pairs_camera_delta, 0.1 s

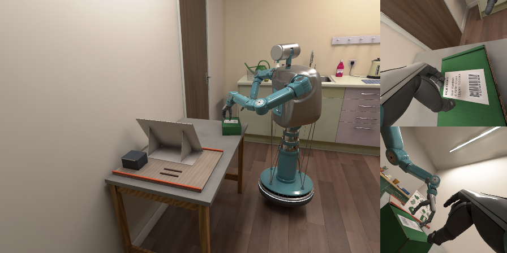R 446 -184 2059, -60 72 -34, -43 -65 -63, 54, tips 15 0 125, 15 94 125, 7 44 74. L 314 -64 1940, 8 98 17, 50 10 -86, 53, tips 15 -17 124, 20 -91 126, 4 -79 126. Base. Camera 771, -6 -93 -37

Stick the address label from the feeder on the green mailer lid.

R: position x=+0 y=+0 z=+0 grip=-1 thumb thumb_x=+0 thumb_y=+0 thumb_z=+0 index index_x=+0 index_y=+0 index_z=+0 middle middle_x=+0 middle_y=+0 middle_z=+0 | L: position x=-2 y=-18 z=-27 rotation rx=-0.3 ry=-0.1 rz=+0.1 grip=-4 thumb thumb_x=+0 thumb_y=+0 thumb_z=+0 index index_x=+1 index_y=+10 index_z=+0 middle middle_x=+0 middle_y=+2 middle_z=-1 | base forward=+0 left=+0 turn_left=+0.0
